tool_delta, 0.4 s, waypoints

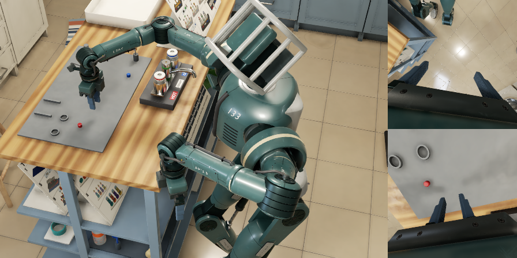R -369 1405 1530, 0 100 0, 30 0 95, 32. L -53 1228 944, 0 100 0, 25 0 -97, 110. Base. Camera 1485, 0 71 70, 100 0 0

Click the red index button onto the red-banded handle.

R539432525500501500500 L500500500 B500500500
